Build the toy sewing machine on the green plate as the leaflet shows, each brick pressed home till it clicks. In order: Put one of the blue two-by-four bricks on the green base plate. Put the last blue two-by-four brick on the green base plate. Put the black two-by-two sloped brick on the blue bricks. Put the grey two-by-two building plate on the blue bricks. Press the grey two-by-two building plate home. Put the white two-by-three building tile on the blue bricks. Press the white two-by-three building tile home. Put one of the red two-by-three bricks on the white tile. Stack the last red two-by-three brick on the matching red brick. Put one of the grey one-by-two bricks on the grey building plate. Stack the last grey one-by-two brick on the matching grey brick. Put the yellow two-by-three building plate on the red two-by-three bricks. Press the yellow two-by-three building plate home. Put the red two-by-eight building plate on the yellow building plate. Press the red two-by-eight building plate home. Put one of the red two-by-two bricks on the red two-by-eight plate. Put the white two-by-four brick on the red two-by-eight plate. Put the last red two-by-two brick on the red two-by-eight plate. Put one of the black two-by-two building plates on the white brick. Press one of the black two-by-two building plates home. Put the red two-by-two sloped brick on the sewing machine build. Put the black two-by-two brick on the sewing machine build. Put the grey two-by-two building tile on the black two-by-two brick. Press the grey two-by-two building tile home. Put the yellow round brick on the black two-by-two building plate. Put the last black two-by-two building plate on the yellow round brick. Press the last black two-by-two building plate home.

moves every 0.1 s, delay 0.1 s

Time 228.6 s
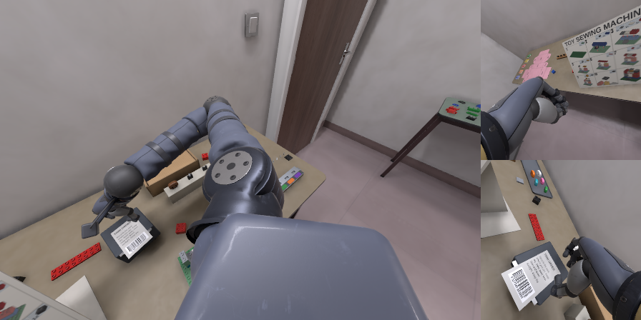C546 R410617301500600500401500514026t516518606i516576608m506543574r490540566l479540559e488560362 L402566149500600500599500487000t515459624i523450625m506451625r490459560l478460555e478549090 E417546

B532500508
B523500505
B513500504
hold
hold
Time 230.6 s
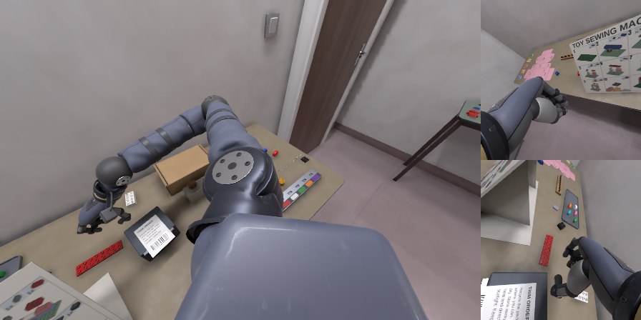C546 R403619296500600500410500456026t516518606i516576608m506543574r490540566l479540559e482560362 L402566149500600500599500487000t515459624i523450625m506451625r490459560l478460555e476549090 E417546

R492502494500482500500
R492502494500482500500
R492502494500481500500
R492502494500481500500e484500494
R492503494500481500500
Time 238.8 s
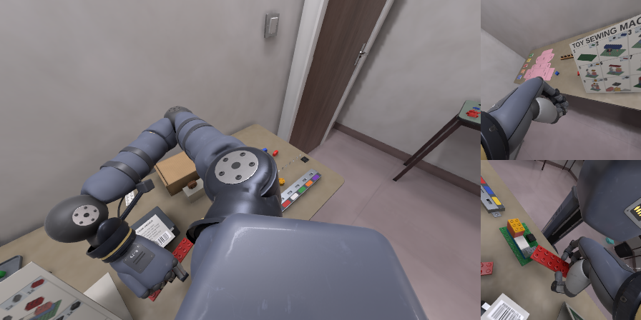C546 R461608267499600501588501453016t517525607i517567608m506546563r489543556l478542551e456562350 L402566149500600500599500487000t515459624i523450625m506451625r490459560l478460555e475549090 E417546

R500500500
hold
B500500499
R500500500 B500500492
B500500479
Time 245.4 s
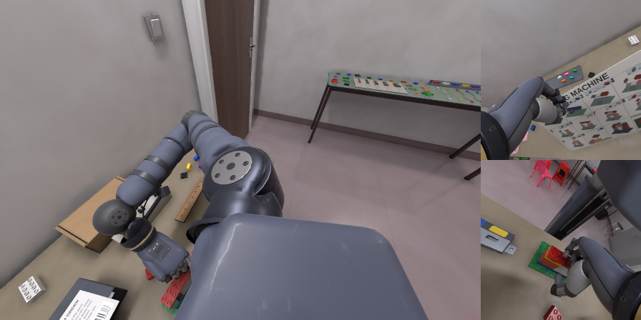C546 R460626275500600500587500450024t516520607i516574608m506543574r490541565l479539559e467568355 L402566149500600500599500487000t515459624i523450625m506451625r490459560l478460555e476549090 E417546

R500508500
R500508499
R500510500
R499512500
R499514500i499502504
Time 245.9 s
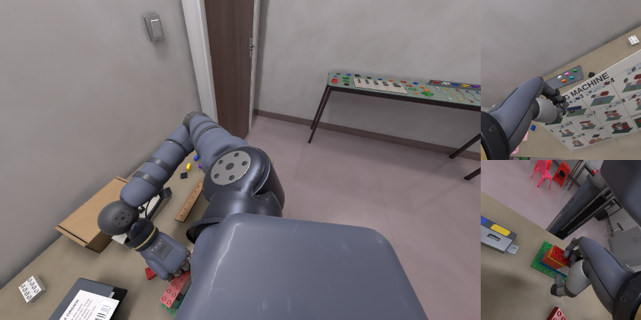C546 R460629276501600499587499450023t516520607i517573605m506543574r490540566l479539559e468569356 L402566149500600500599500487000t515459624i523450625m506451625r490459560l478460555e475550090 E417546

R499516501i499503505
R498515501i498504507
Ri498506509
hold
Ri497508510
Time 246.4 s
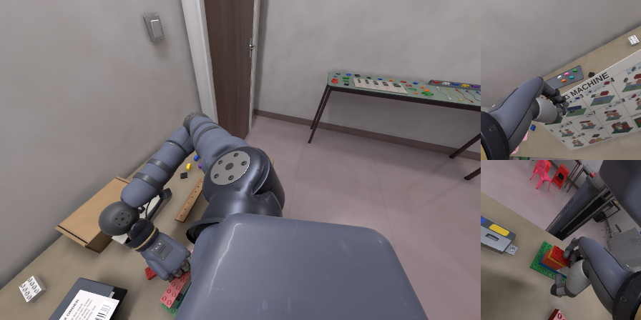C546 R460629276503600498587497451022t516520607i517571603m506543574r490540566l479539559e468569356 L402566149500600500599500487000t515459624i523450625m506451625r490459560l478460555e475550090 E417546

hold
Ri497509510
hold
Ri497510509
R498514501
R497504501i497511508
R497493501
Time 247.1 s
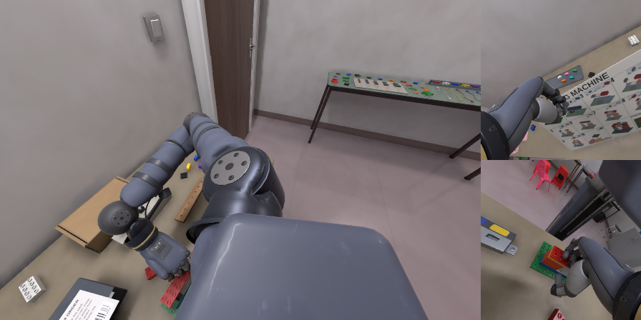C546 R460629276503600498587496451022t516520607i517571606m506543574r490540566l479539559e468569356 L402566149500600500599500487000t515459624i523450625m506451625r490459560l478460555e475550090 E417546

R498485500i498510506
R500479500i499507502
R501475500i501496496
R500474500i501493495e497486501
R500479500i501494496
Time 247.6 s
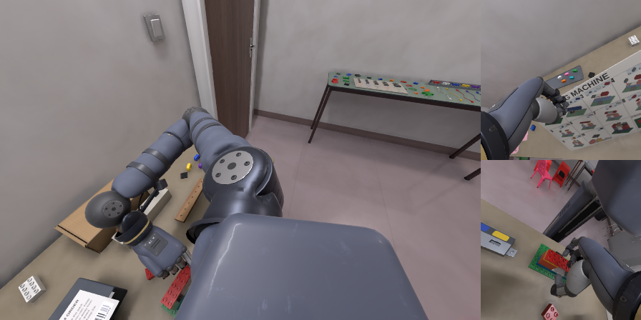C546 R459618276500600500587500450026t516520607i515578611m506543574r490540566l479539559e468565356 L402566149500600500599500487000t515459624i523450625m506451625r490459560l478460555e475549090 E417546

R500486500i501497498
R500493500
hold
R500500500
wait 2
Rt501498504i500504506m500500505
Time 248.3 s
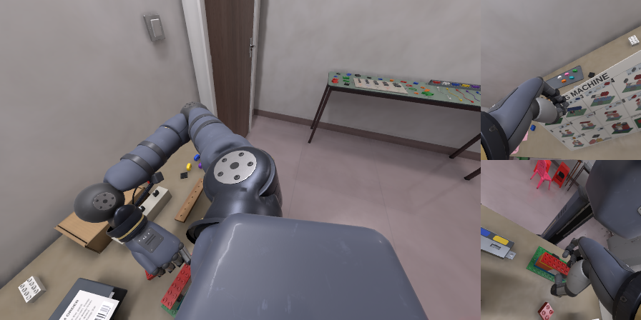C546 R459613276500600500587500450024t516520607i517574608m506543574r490540566l479539559e467562357 L402566149500600500599500487000t515459624i523450625m506451625r490459560l478460555e475549090 E417546

Rt503491512i501513514m499505523
Rt501480516i502524515m499528543
Rt500473511i504525508m500552542
Rt500479504i506513502m501554524
Rt498490500m501533506
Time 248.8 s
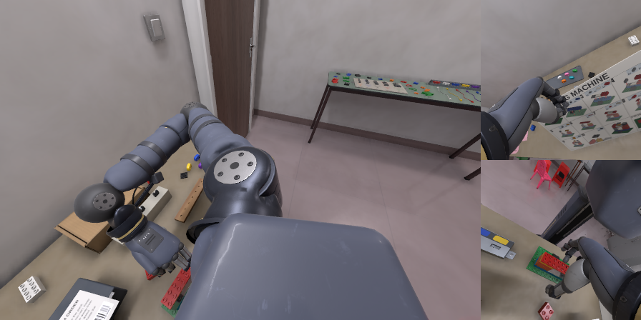C546 R459613276500600500587500450070t518499623i519600625m505570619r490540566l479539559e467562357 L402566149500600500599500487000t515459624i523450625m506451625r490459560l478460555e475549090 E417546

Rt497496499i503502500m501515500
hold
hold
Rt500499500
hold
R498499500500502500500t500511501i500495501m500495500
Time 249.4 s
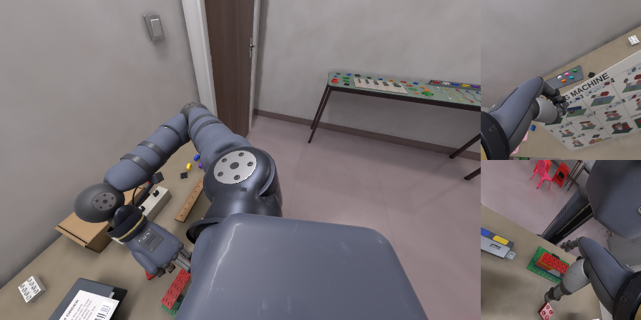C546 R459613276500600500587500450096t515488623i524606624m506606625r490540566l479539559e467562357 L402566149500600500599500487000t515459624i523450625m506451625r490459560l478460555e475549090 E417546

R492494501500508500500t500514502i500488501m500488500
R485489502500515500500t500513501i500487501m500488500
R479492502500518500500t500512500i500489500m500488500
R477496502500519500500t500510500i500489500m500488500
R476499502500518500500t500511500i500490500m500488500
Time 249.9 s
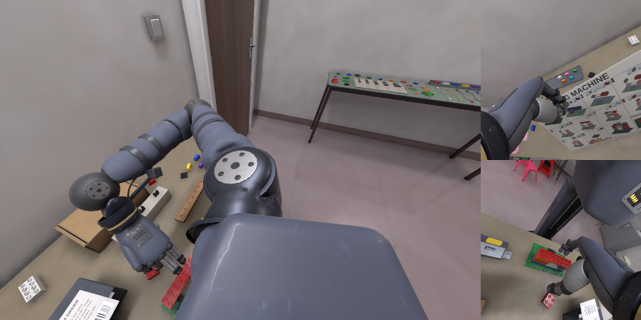C546 R455610277500600500578500437076t515502625i524592626m506594625r490540566l479539559e470560358 L402566149500600500599500487000t515459624i523450625m506451625r490459560l478460555e475549090 E417546

R476500502500518500500t500504500i500490500m500490500
R476500503500518500500t500503500i500496500m500495500
R476500505500518500500t500502500i500497500m500497500
R477500507500518501500t500503500
R478500508500518501500t500501500i500498500m500498500e508493504
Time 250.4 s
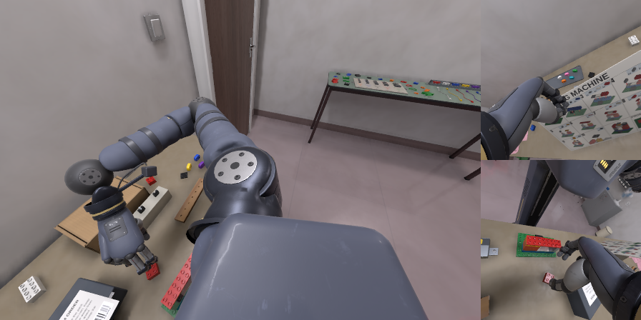C546 R440609279501600500549500413050t515513625i524579626m506579625r490540566l479539559e473559360 L402566149500600500599500487000t515459624i523450625m506451625r490459560l478460555e475549090 E417546

R478500510500518500500t500507499i500495499m500496499r500500498l500500499e508493504
R479500512500518500500t500501500i500500499m500501500r501500500l500500501
R480500513500519501500i500501500m500501500r500500501
R481500514500518501500r500500501l500500501
R482500516500518500500t500499500
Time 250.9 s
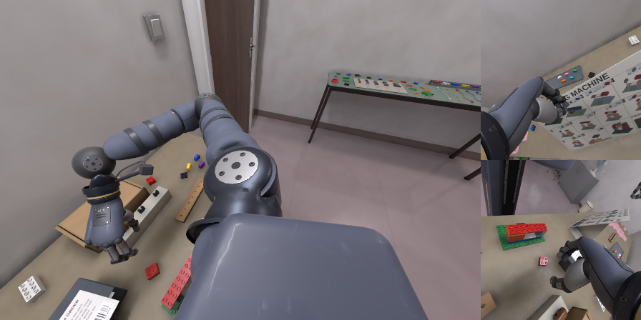C546 R429609284501600500519500402044t515517624i524576625m506577625r490540565l479539560e478557362 L402566149500600500599500487000t515459624i523450625m506451625r490459560l478460555e476549090 E417546

R483500516500518500500
R483500517500518501500
R484500518500518501500
R484500518500518500500
R484500519500518500500
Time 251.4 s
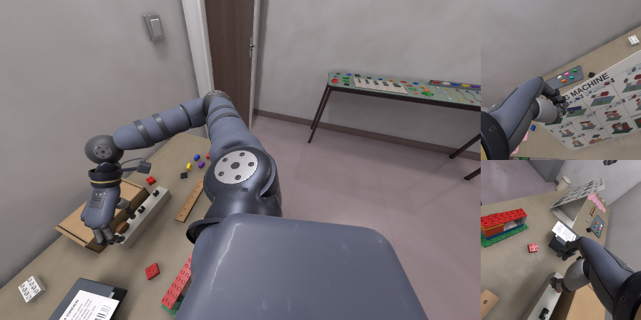C546 R419609294500600500481500402046t515516625i524577625m506577625r490540566l478539560e485556363 L402566149500600500599500487000t515459624i523450625m506451625r490459560l478460555e475549090 E417546

R485500519500518500500
R486500519500518500500
R486500519500518500500
R486500519501518500500
R485500519501519500500
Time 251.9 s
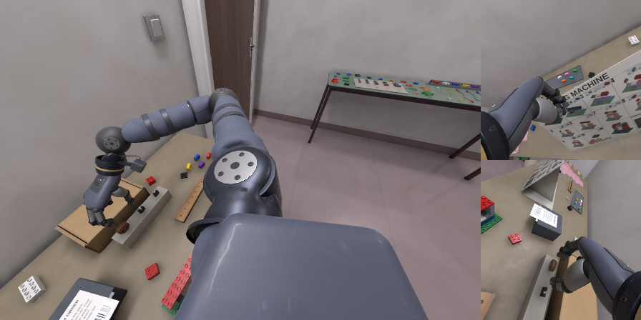C546 R411609303500600499452500412046t515516625i524577625m506577625r490540566l478539560e489555364 L402566149500600500599500487000t515459624i523450625m506451625r490459560l478460555e475549090 E417546

R485499520500519501500
R486499520500518501500
R488500520500518500500
R488500521500518500500
R488500521501518500500
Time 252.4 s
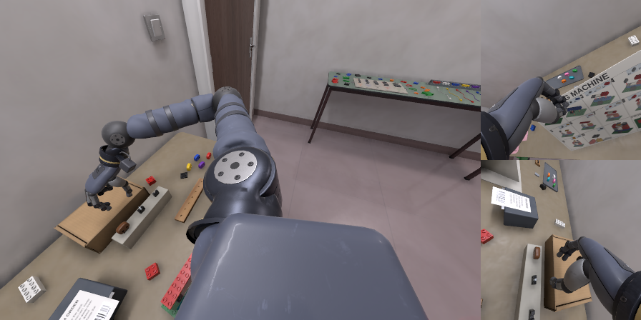C546 R403609315500600499422500437046t515516625i524577625m506577625r490540566l478539560e492554365 L402566149500600500599500487000t515459624i523450625m506451625r490459560l478460555e475549090 E417546

R489500521501518500500
R490500522500518500500
R492500523500518501500
R493500523500518501500
R494500523500518500500
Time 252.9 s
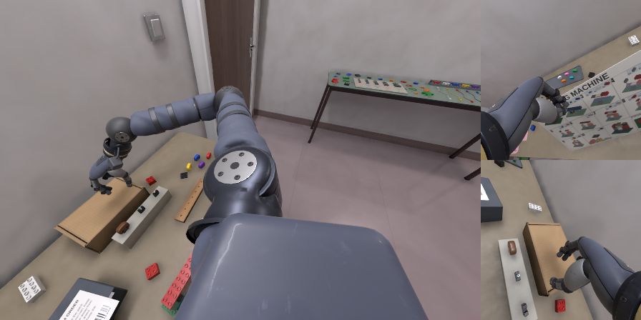C546 R397609328500600500405500468046t515516625i524577625m506577625r490540566l478539560e494554365 L402566149500600500599500487000t515459624i523450625m506451625r490459560l478460555e475549090 E417546

R496500523501518500500
R498500524501518500500
R500500524500519500500
R503500524500519500500
R504502523500518500500
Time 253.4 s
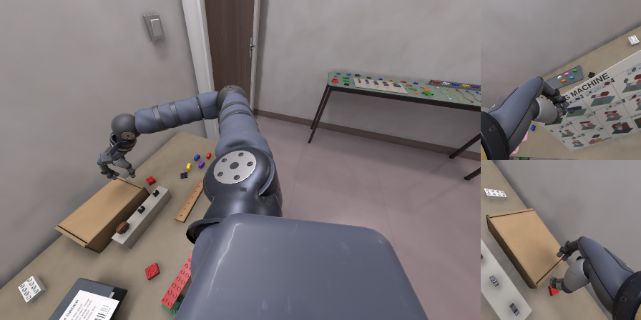C546 R396609341500600500400500502046t515516625i524577625m506577625r490540566l478539560e496553365 L402566149500600500599500487000t515459624i523450625m506451625r490459560l478460555e475549090 E417546

R504505523500518500500
R504508522500518500500
R504512519501518500500
R503516517501518500500
R502520513500518500500e492501500
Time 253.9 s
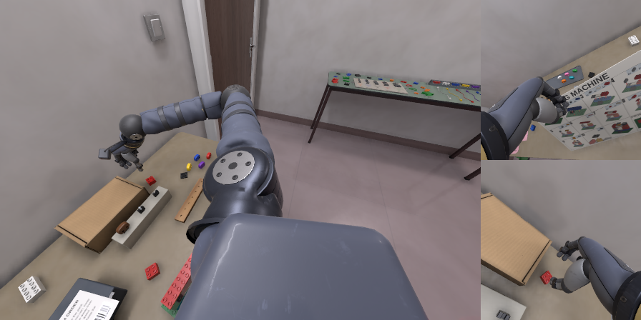C546 R398612352500600500406500533046t515516625i524577625m506577625r490540566l478539560e498553366 L402566149500600500599500487000t515459624i523450625m506451625r490459560l478460555e475549090 E417546

R502522510500518500500
R501522506500518500500
R502524503500517499500
R501521502500514500500
R500517501500509500500
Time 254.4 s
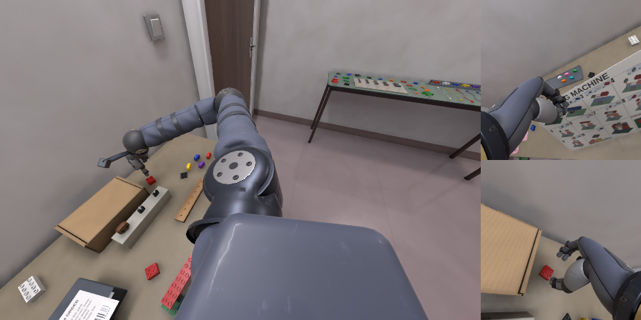C546 R399625358500600500424500565046t515516625i524577625m506577625r490540566l478539560e493555365 L402566149500600500599500487000t515459624i523450625m506451625r490459560l478460555e475549090 E417546

R500510500500504500500
hold
hold
hold
hold
R501510502
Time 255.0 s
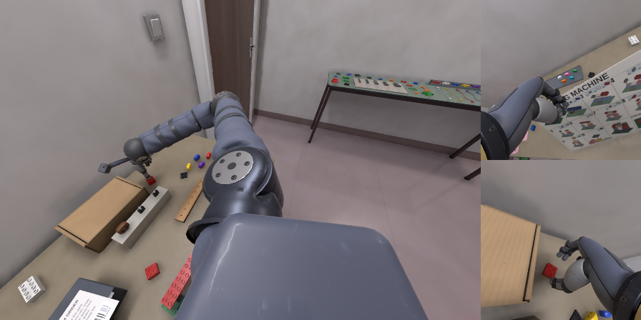C546 R399629358500600500430500571046t515516625i524577625m506577625r490540566l478539560e491557364 L402566149500600500599500487000t515459624i523450625m506451625r490459560l478460555e475549090 E417546

R502520503
R502523502
R500520501
R500516500500501500500
R500512500
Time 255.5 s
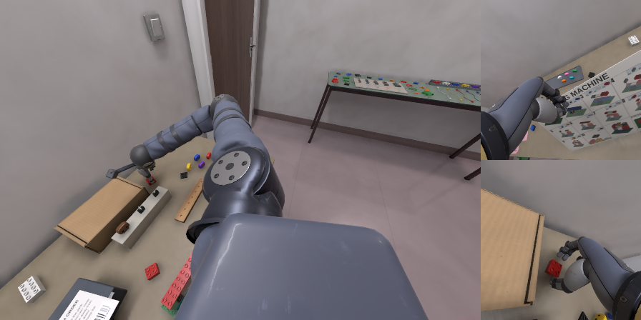C546 R399638359500600499430500571046t515516625i524577625m506577625r490540566l478539560e489560364 L402566149500600500599500487000t515459624i523450625m506451625r490459560l478460555e475549090 E417546

R500506500
hold
hold
Rt500505500i500496500m500496500
Ri500495500m500495500
Rt500505500i500495500m500495500
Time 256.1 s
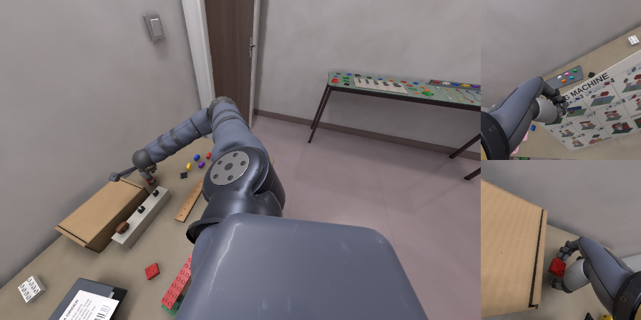C546 R399641359500600500430500572046t515516625i524577625m506577625r490540566l478539560e488561364 L402566149500600500599500487000t515459624i523450625m506451625r490459560l478460555e475549090 E417546

Rt500505500i500495500m500495500
Rt500505500i500495500m500495500
Rt500505500i500495500m500495500
Rt500505500i500495500m500495500
Rt500504499i500498499m500499499
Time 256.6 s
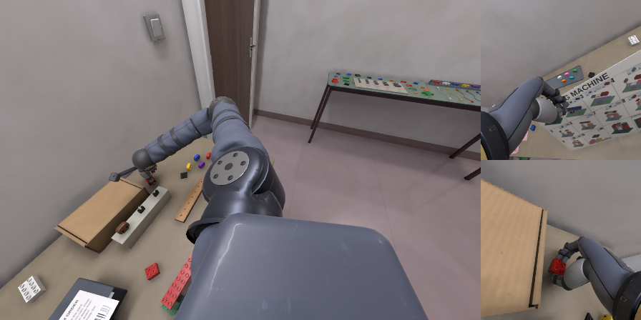C546 R399641359500600500430500572029t515524625i524568626m506568625r490540566l478539560e488561364 L402566149500600500599500487000t515459624i523450625m506451625r490459560l478460555e475549090 E417546

Rt501512497i499495498m500496498r500501498l501500498
Rt502520494i499492498m500493497r500500497l501500497
Rt502520494i499491498m499491497r500500497
Rt502520494i499489497m499490496r500500497l501500497
Rr500500497
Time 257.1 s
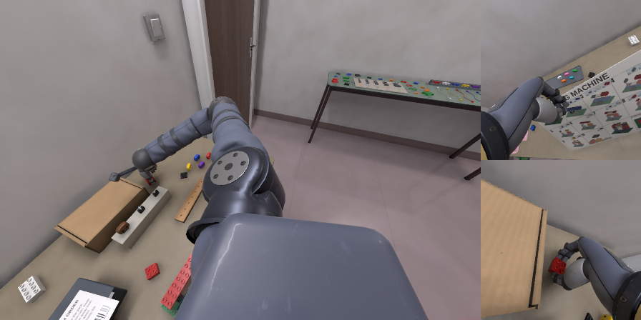C546 R399641359500600500430500572026t515527624i524568625m506568625r490540563l479539557e488561364 L402566149500600500599500487000t515459624i523450625m506451625r490459560l478460555e475549090 E417546

Rm500490497r500500497l500500498
Rr500500497l500500498
R500498500500499500500
R500486500500498500500r500501497l500501498
R500473500500496500500
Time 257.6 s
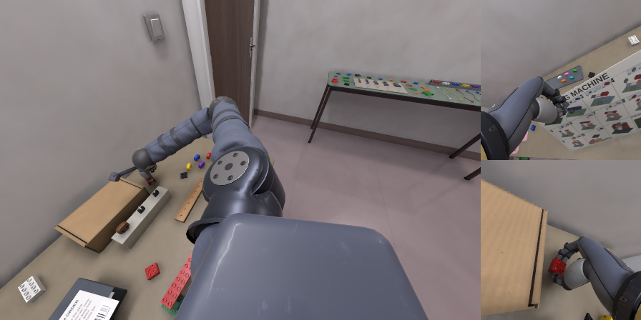C546 R399641359500600500430500571026t515526624i524568625m506568625r490540559l479539554e488561364 L402566149500600500599500487000t515459624i523450625m506451625r490459560l478460555e475549090 E417546

R500469500500490500500
R501472498500484500500t501519494r499501499l500501498
R501474496500482500500
R502475495500481500500
R502475492500481500500r500502499l500501500
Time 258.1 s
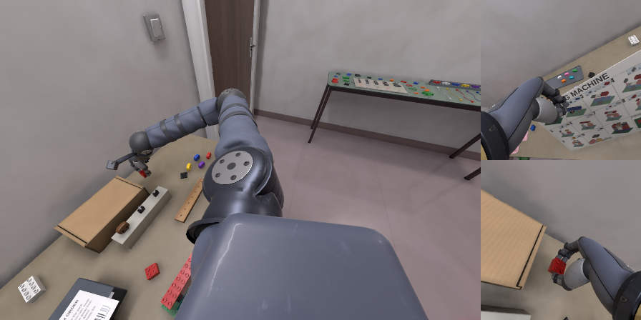C546 R400625358500600500414500552026t515526624i524567625m506568625r490542557l478541551e496556365 L402566149500600500599500487000t515459624i523450625m506451625r490459560l478460555e475549090 E417546

R502476489500482500500
R503479485500482500500
R504482483500481500500
R505484481499481500500
R505487478499481500500
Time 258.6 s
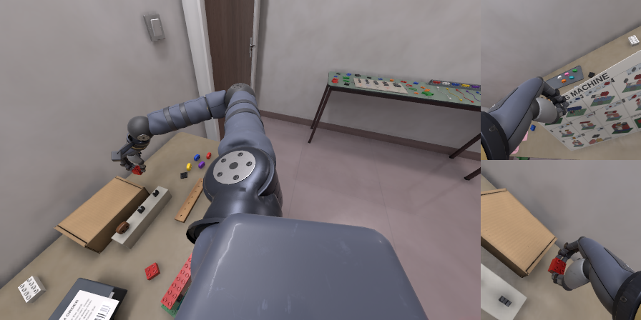C546 R401614351500600500402500522026t515526624i524567625m506568625r490543556l478542551e502552366 L402566149500600500599500487000t515459624i523450625m506451625r490459560l478460555e475549090 E417546

R505491477500482500500
R506494475500482500500
R506496475500481500500
R506497475500481500500
R506499475500482500500
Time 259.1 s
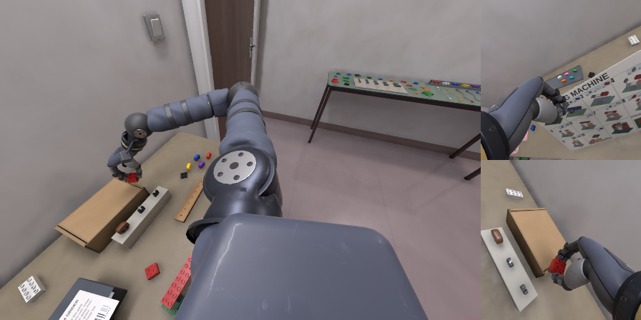C546 R404609338500600500401500487026t515526624i524567625m506568625r490543556l478542551e504551366 L402566149500600500599500487000t515459624i523450625m506451625r490459560l478460555e475549090 E417546

R506500474499482499500
R506500474499481499500
R506500475500481500500
R506500475500482500500
R506500474500482500500
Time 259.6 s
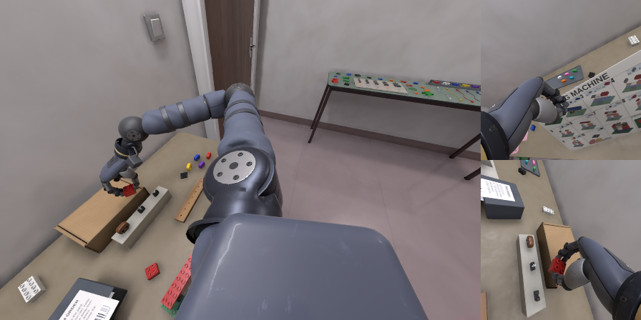C546 R407609324500600500412500453026t515526624i524567625m506568625r490543556l478542551e501552366 L402566149500600500599500487000t515459624i523450625m506451625r490459560l478460555e475549090 E417546

R507500475500482500500e490500500
R508500476500482500500e489500499
R509500476499481500500e488500499
R510500476499481500500
R511499476500482500500
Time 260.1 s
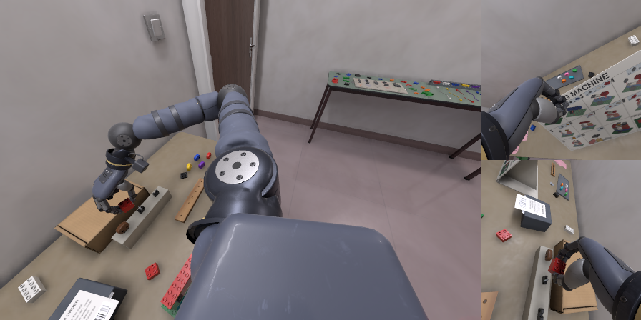C546 R411609311500600500433500426026t515526624i524567625m506568625r490543556l478542551e496552365 L402566149500600500599500487000t515459624i523450625m506451625r490459560l478460555e475549090 E417546

R512500476500482500500
R513500477500482499500
R513500478500482500500
R513500478500481500500t503519495m499490496
R515500478500481500500
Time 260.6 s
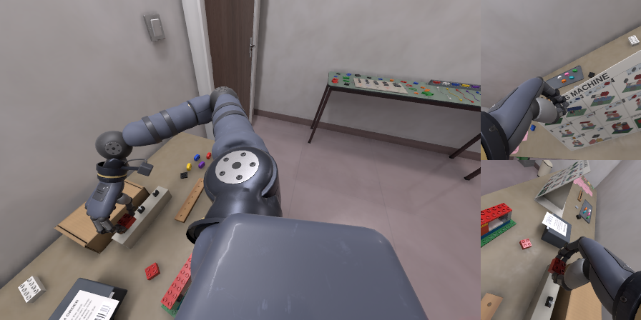C546 R418609296500600500466500406026t515526624i524567625m506568625r490543556l478542551e489554365 L402566149500600500599500487000t515459624i523450625m506451625r490459560l478460555e475549090 E417546

R515500479500482500500
R516500480499482499500
R517500480499482499500
R518500480500482500500
R518500481500482500500
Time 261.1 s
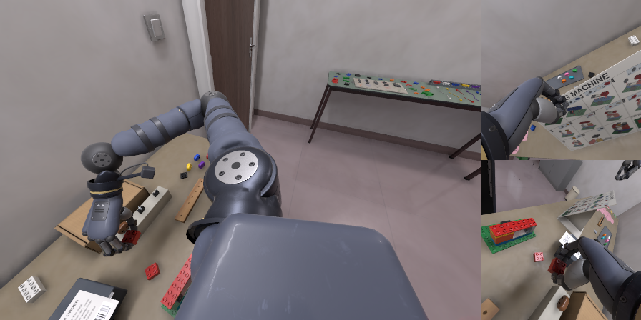C546 R427609285500600500501500400026t516526624i524567625m506567625r490543556l478542551e482556363 L402566149500600500599500487000t515459624i523450625m506451625r490459560l478460555e475549090 E417546

R518500482500481500500
R519500482500481500500
R519499482500482500500t501520495m500491497e482500493
R518499482500482500500
R519500482500482499500
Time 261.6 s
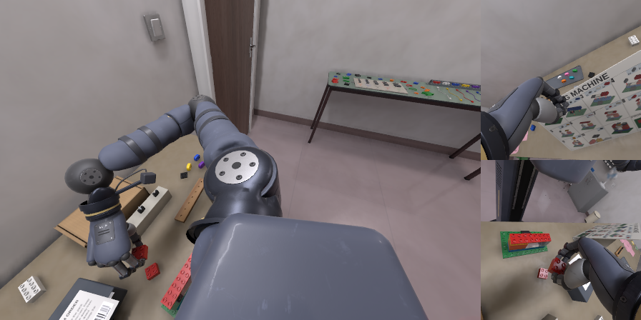C546 R437609275499600500536500407026t516526624i524567625m506567625r490543556l478542551e473558360 L402566149500600500599500487000t515459624i523450625m506451625r490459560l478460555e475549090 E417546

R519500481500482499500
R519501481500481500500
R519501482500481500500
R519502482500482500500
R518504482500482499500
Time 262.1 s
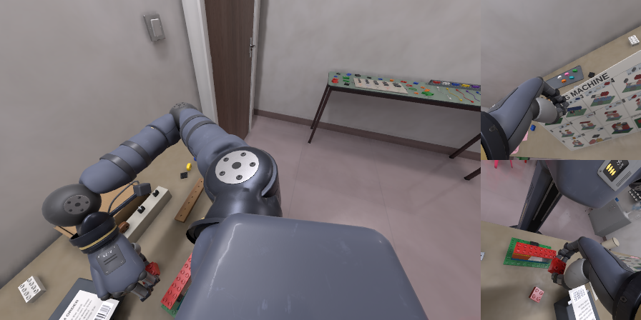C546 R447609264500600500566500425026t516526625i524567625m506567625r490543556l478542551e460561353 L402566149500600500599500487000t515459624i523450625m506451625r490459560l478460555e475549090 E417546

R518506483499482499500
R516510484499482500500e477507479
R514514487500483500500
R509517492500488500500
R504517497500494500500
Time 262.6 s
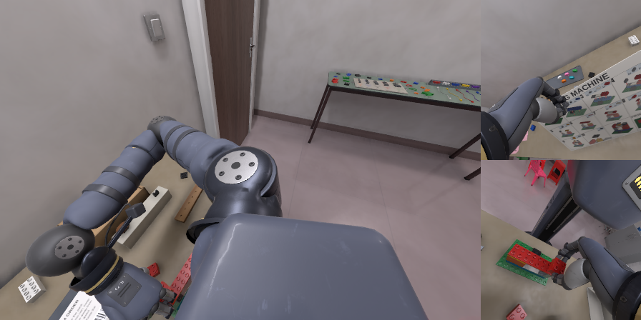C546 R456615256500600500587500450026t516526625i524567625m506567625r490543556l478542551e448565343 L402566149500600500599500487000t515459624i523450625m506451625r490459560l478460555e475549090 E417546

R501511499500497500500
R500504500
hold
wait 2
R501501499500500501500
R501503498
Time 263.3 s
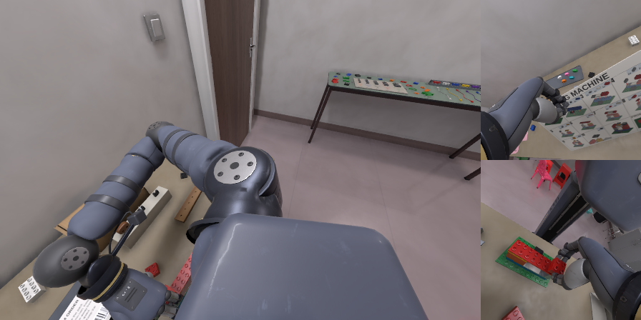C546 R456619255500600500589500454026t516526625i524567625m506567625r490543556l478542551e446568340 L402566149500600500599500487000t515459624i523450625m506451625r490459560l478460555e475549090 E417546

R501505498
R500506499
R500505500
R500504501
Rt500520494
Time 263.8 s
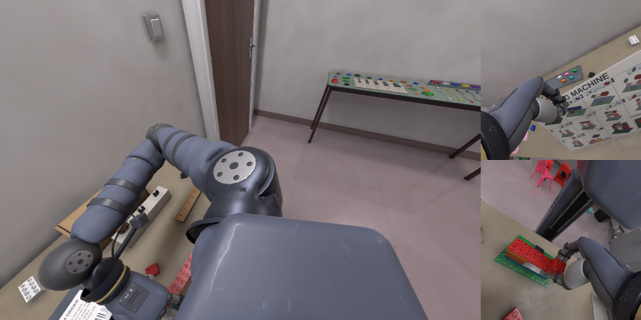C546 R456621255499600500589500454026t516526625i524567625m506567625r490543556l478542551e446569340 L402566149500600500599500487000t515459624i523450625m506451625r490459560l478460555e475549090 E417546

hold
R500501500
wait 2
R500503500t502530489i498484495m500485494
R500506500t504540482i497479493m499480492
R500507500t504541481m499480491
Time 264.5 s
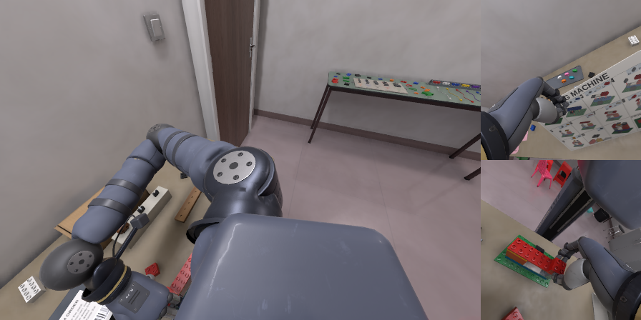C546 R456622255499600500589500454025t515526624i524567625m507567625r490543556l478542551e446570340 L402566149500600500599500487000t515459624i523450625m506451625r490459560l478460555e475549090 E417546

R500508501i497478492m499480491
R500509500
R500510500
R500510501t505542480i497479493
hold
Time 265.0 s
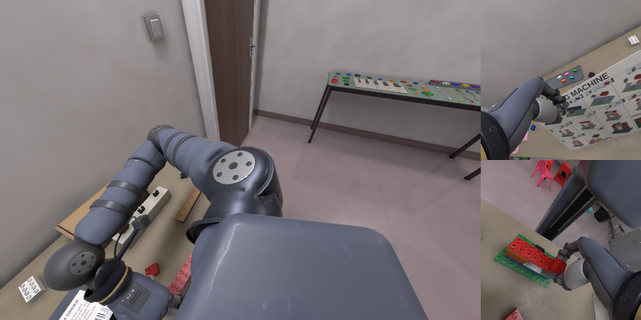C546 R456623255499600500589501454024t515526624i523566625m508566624r490543556l478542551e446570340 L402566149500600500599500487000t515459624i523450625m506451625r490459560l478460555e475549090 E417546

hold
E507500
E527500
E558500
E591500
E619500
